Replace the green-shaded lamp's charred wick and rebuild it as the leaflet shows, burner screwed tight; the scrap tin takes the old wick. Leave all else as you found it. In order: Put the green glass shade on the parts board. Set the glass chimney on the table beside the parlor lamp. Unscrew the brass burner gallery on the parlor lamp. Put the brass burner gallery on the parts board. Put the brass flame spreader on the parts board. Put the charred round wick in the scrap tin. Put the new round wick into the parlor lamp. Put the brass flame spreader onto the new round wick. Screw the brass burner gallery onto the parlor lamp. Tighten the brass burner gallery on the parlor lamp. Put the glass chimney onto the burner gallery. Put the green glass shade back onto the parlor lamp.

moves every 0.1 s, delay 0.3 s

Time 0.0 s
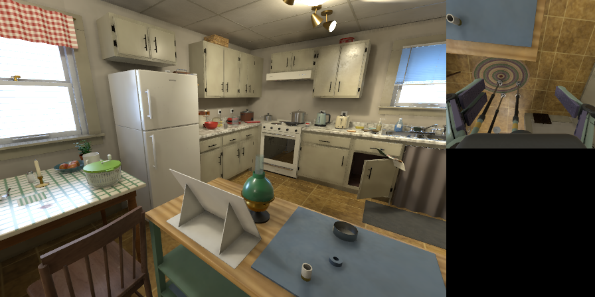C515 R601570295500600500583500444120e588550216 E534515

hold
B503502500
B510507500
B520515500
B530522501
B540529501
B546533501
B551537500
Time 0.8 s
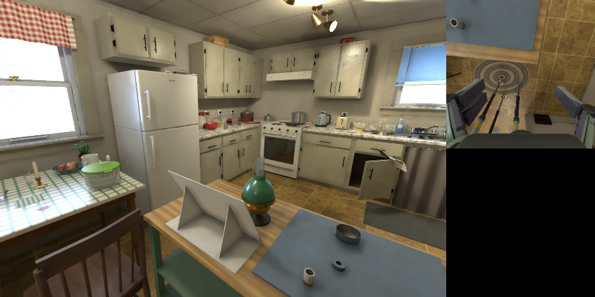C515 R601570295500600500583500444120e588550216 E534515

B555540500
B555540501
B552538501
B549535501
B543531500
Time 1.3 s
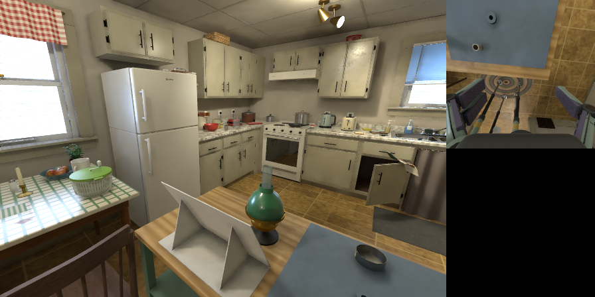C516 R601570295500600500583500444120e588550215 E534515

B536526501
B526519501
B516512500
hold
hold
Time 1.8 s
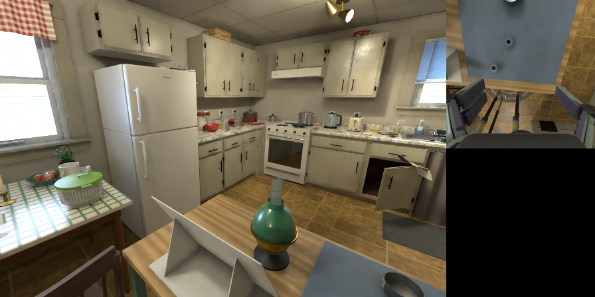C516 R601570295500600500583500444120e588550214 E534515

hold
hold
hold
hold
hold
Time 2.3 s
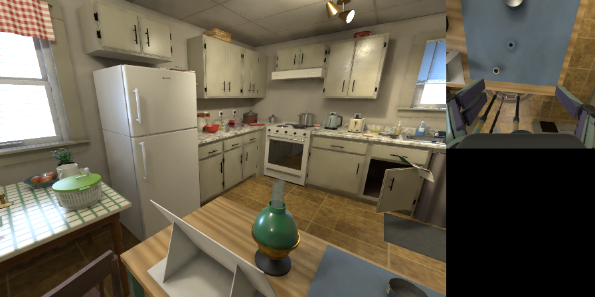C515 R601570295500600500583500444120e588550216 E534515

E499503
E494521
E486548
E479572
E478576
E483558
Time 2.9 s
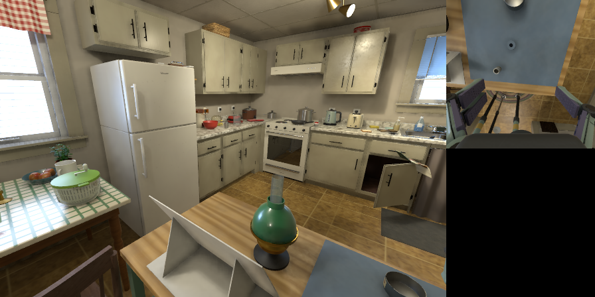C522 R599567299500600500584500446120e588548219 E533521

hold
hold
hold
hold
hold
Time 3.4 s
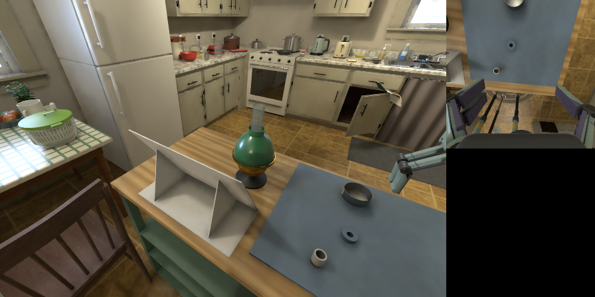C535 R593562308500600500588500452120e588542228 E529535

hold
R492501508502498500460
R483502518505497500500
R473503529508495500500
R467503535510493499500
R463504539512492499500
R462504540512492499500e503503518
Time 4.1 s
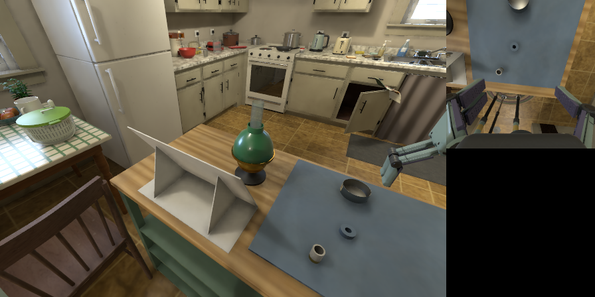C536 R589562313500600504589502455113e589543231 E529535

R462504540512493499500
R463503539512493498500
R463503539512493498500
R463503540512492498500
R463503539512492498500
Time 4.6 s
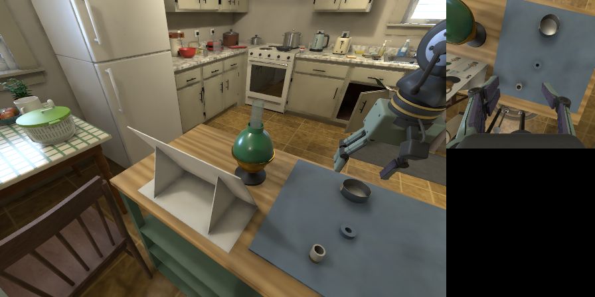C536 R568564335501597526595507470080e591544241 E529535

R463504539512493497500
R462504540512493497500
R462503540512493497500
R463503539512493496500
R463503539512494496500
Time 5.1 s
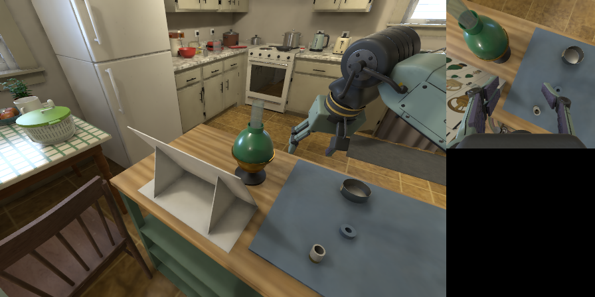C536 R550566353501590543598507483080e590545256 E529535

R464503538512494496500
R467503536511494496500
R475502527509496497500e493505525
R483501518506497498500e497513522
R493501508e500512513
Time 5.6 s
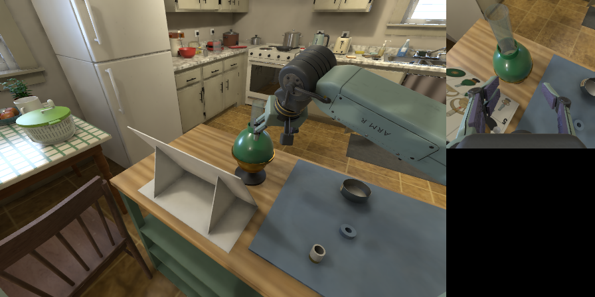C536 R531568373501580560600503495080e586543271 E529535

R498500503
R500500500501500500500
hold
hold
R503502507
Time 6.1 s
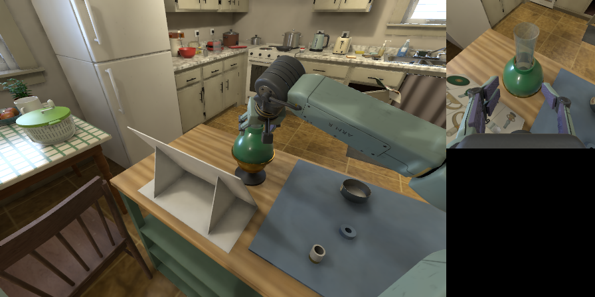C536 R524568380501576565600500499080e585547278 E529535

R505505515
R505509524
R505511530
R504511532
R502509530
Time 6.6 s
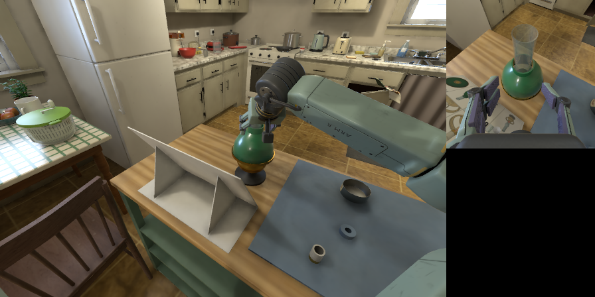C536 R526570384500575566600500499080e584548280 E529535

R501507524
R500504516
R500502507
hold
hold
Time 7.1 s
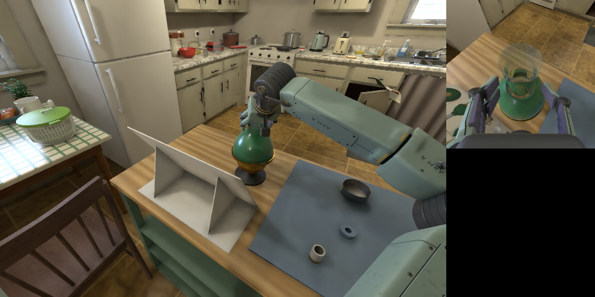C536 R527575399501576565600500499080e580551289 E529535

hold
R500500500500500500470
hold
hold
hold
hold
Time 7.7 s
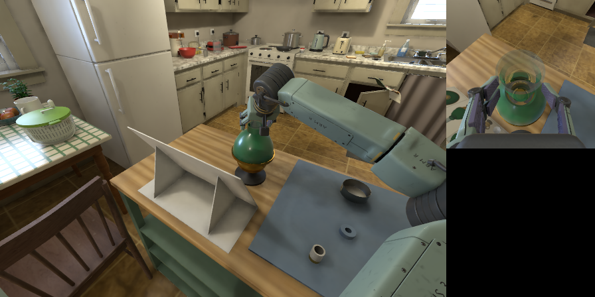C536 R527575400501575566600500499077e580551290 E529535

hold
hold
hold
R500500500500500500490
hold
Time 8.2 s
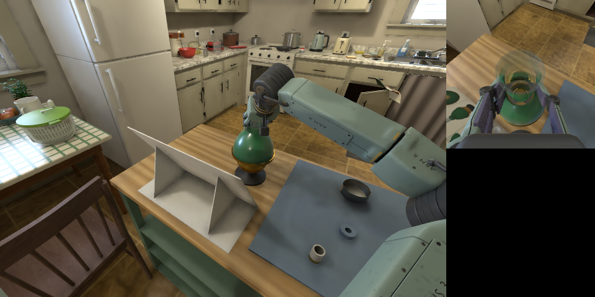C536 R527575400501575566600500499057e580551290 E529535

R500493500
R500481500
R500465500
R500450499
R499442500501500499500e487484508
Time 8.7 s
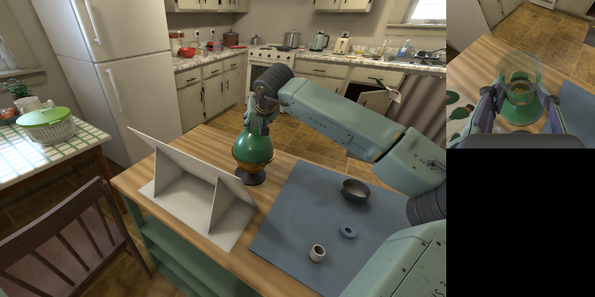C536 R527573400501575566600500499057e579549289 E529535

R499440500e485489513
R500443500e483491516
R501443500e481487515
R504444498501501500500e481476506
R509447494501502500500e483470496
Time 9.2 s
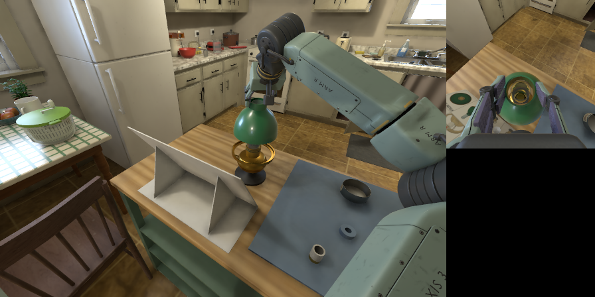C536 R527543399501575566600500499057e572541294 E529535

R521456485501504500500
R534473476501505500500
R545487470501507500500
R548496467500507500500
R545507469500507500500
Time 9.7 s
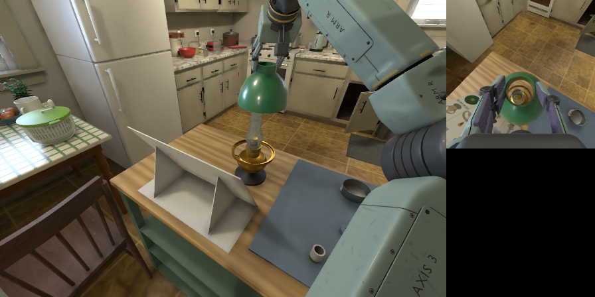C536 R533521395503575566600500495057e568530291 E529535

R543520471499506500500
R540531473499506500500e529525470
R538534474499506500500
R538534474500506500500
R538534474500505500500
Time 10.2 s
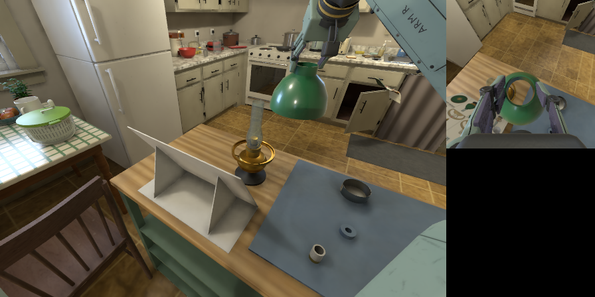C536 R557524379511575565599500484057e582537274 E529535

R539534473499506500500
R537533474499506500500
R538534473499506500500
R538535473500505501500e511532468
R538533473500505501500e508530470
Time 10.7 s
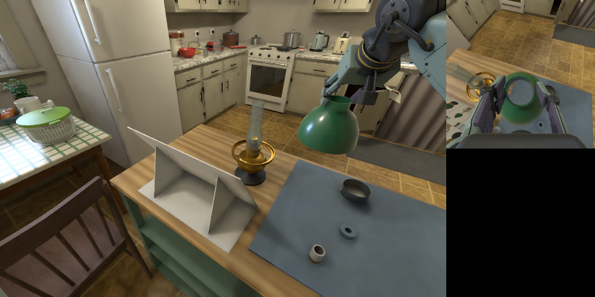C536 R577543366518575564596500473057e592551256 E529535

R538533474499506500500e506530469
R537533474499506500500
R538535473500506500500
R538534473500506500500
R537533474499506500500
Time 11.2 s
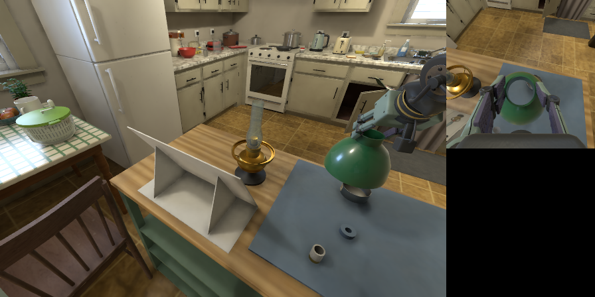C536 R597561352524575562593500464057e597567240 E529535

R538533473499506500500
R537533473500505500500
R537535474500505500500
R536537475500506500500e492529479
R528537480500505500500e492528484
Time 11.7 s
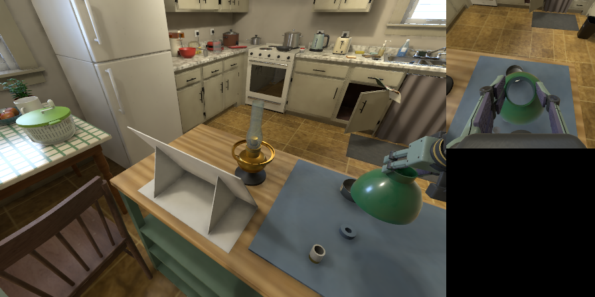C536 R619581337531575559589500454057e595581224 E529535

R516537488e492526487
R507530495500501500500e494519492
R502520498e496513496
R500509499
R499503499
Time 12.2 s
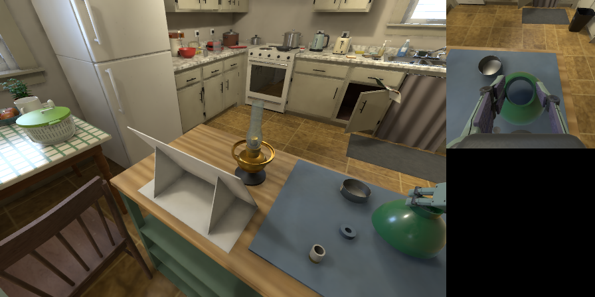C536 R631598329534575557586500448057e591595216 E529535

hold
R500499500
hold
R500500500500500500521
hold
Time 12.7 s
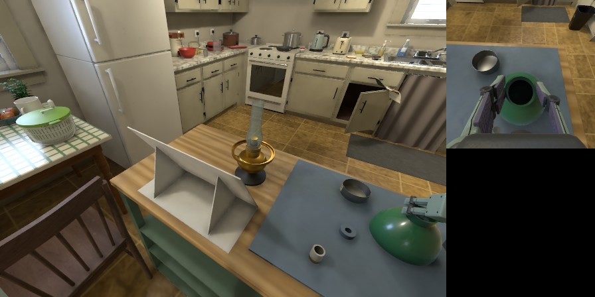C536 R631602328535575557585500448057e590597215 E529535

hold
hold
hold
hold
R499494501
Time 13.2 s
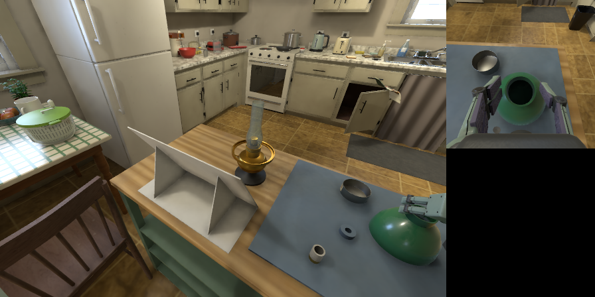C536 R631602328535575557585500448078e590597215 E529535

R497483502
R488474507499498500500
R475470516498495501500
R464471523498493501500
R459475526498492501500
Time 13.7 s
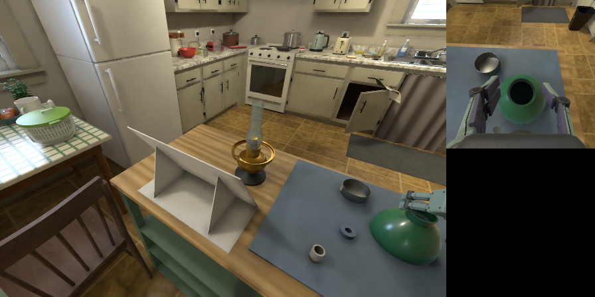C536 R629596329534575556586500449078e592593217 E529535

R457477526498492501500e507481527
R457478527497492502500e507481530
R458479527497492501500
R457479527498491501500
R457477526498491501500
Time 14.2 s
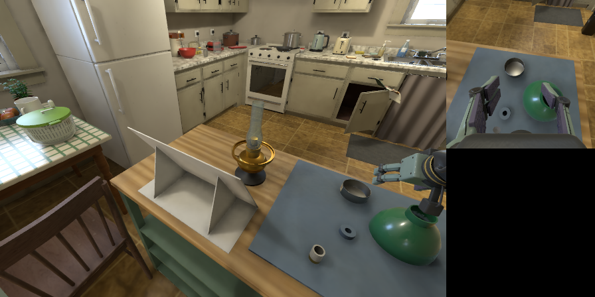C536 R608583342525578557592500461078e596581229 E529535

R457478526498492501500
R457478527497492501500
R457478527498492501500e496479539
R457478526498492501500
R457479526498492501500
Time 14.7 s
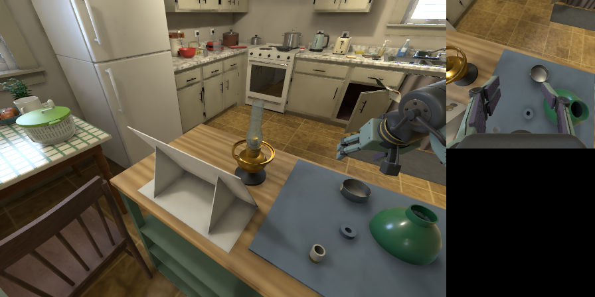C536 R585571356515581556597499475078e597567247 E529535

R456478527497491501500
R457478527497491500500
R457477527498492500500
R457478527498492500500
R456478527498492500500
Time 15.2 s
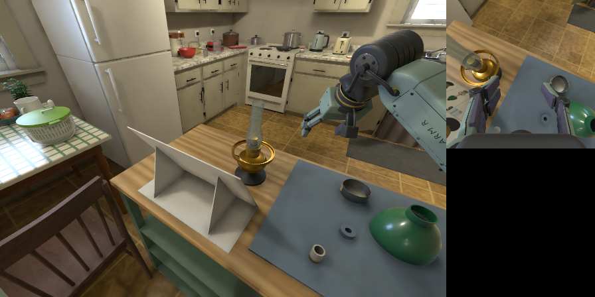C536 R561559372505585553600499491078e591556267 E529535

R457478526498492500500
R456479526498491500500e472484538
R457484526498491500500
R464492523498493500500
R474497517499496500500
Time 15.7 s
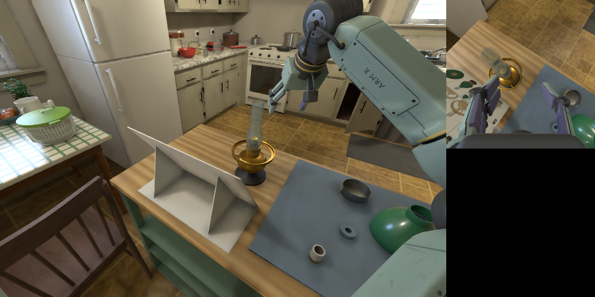C536 R540548384498587550600500505078e579544288 E529535

R485500509500497500500
hold
hold
hold
R500500500
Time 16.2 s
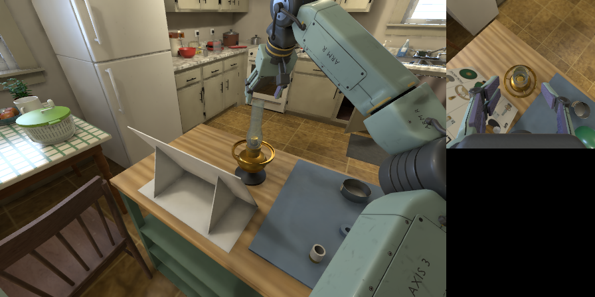C536 R528546391494588547599500513078e570541297 E529535

R500505502500500500482
R499512506
R499521511
R498529514
R498534516
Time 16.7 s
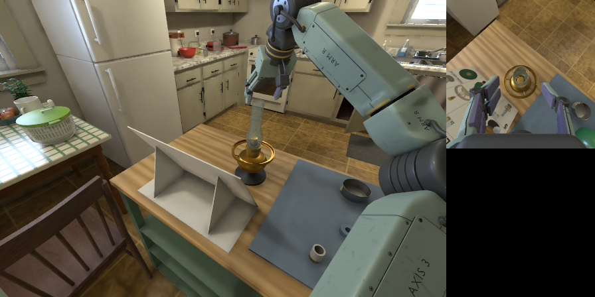C536 R528548393494588547599500513073e571542297 E529535

R498534516
R499530514
R499521510
R499511505
R499504502
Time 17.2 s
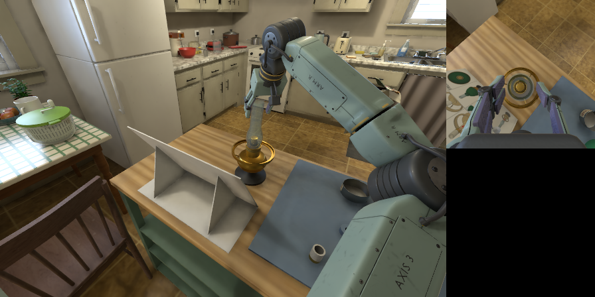C536 R527564400494588547599500513060e571550301 E529535

hold
hold
R501500500500500500472
hold
hold
hold
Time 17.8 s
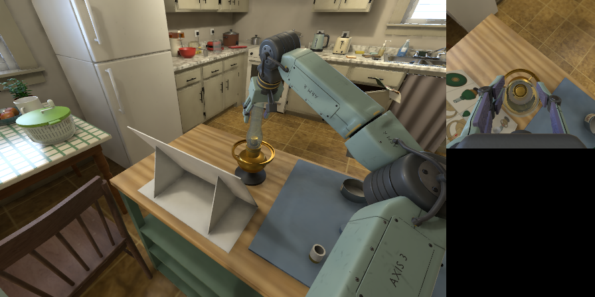C536 R527567402494588547599500513060e571552302 E529535

hold
hold
hold
hold
R500498500500500500490
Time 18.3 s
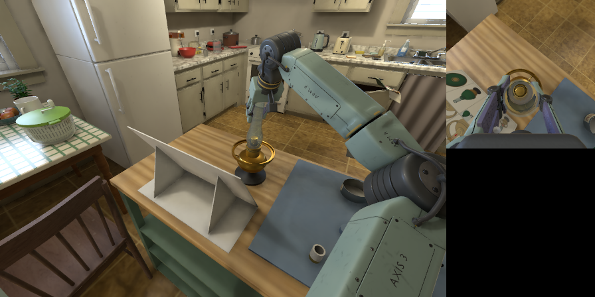C536 R527567402494588547599500513039e571552301 E529535

R500489500
R500477500
R499463499
R501454500501501500500
R509457505501506500500
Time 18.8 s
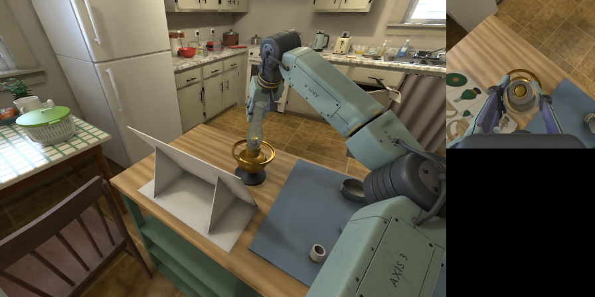C536 R527565402494588547599500513039e570549302 E529535

R520472511500511500500
R528494515500515500500
R534511518501517500500
R535522519501518500500
R536526519500519499500e499512508
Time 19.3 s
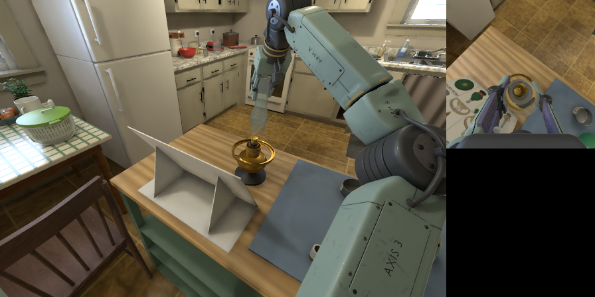C536 R533546405498588547600500503039e562539304 E529535

R535529518500519499500
R533531517500518500500
R531537516501516500500
R526541514501513499500
R521546511500511499500
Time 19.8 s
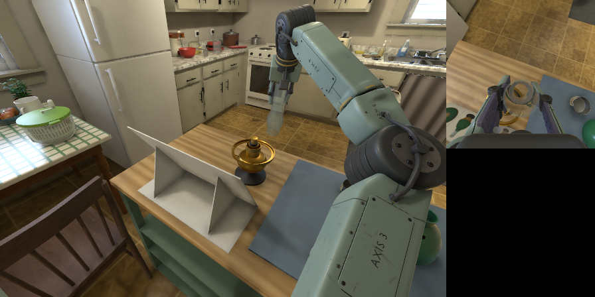C536 R553561415516588545594500467039e562545308 E529535

R517549509500509500500
R512551506500507500500
R508550504500504500500
R504543502500502500500
R501533500
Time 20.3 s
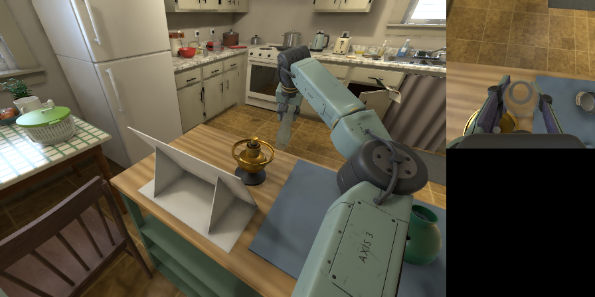C536 R563585421525588541586500449039e564555310 E529535

R500521499
R500512500
R500505500
hold
hold
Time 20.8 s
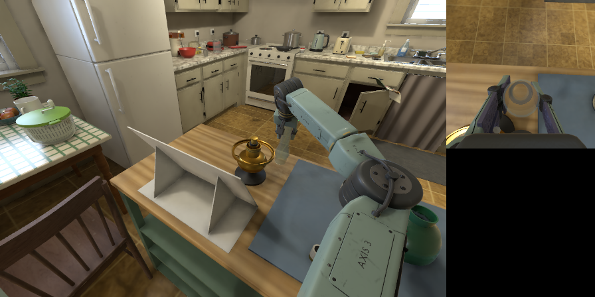C536 R564600421525588541585500448039e567563309 E529535

hold
R499500500500500500531
hold
hold
hold
hold
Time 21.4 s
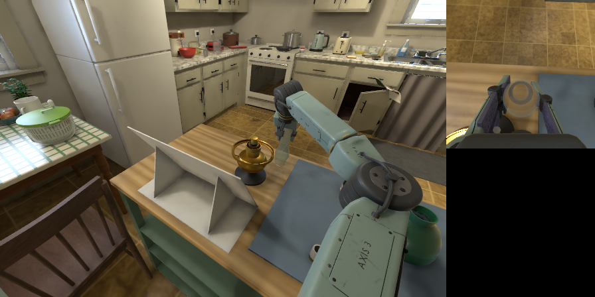C536 R564601421525588541585500448041e568563309 E529535

hold
hold
hold
R500494500
R500482500
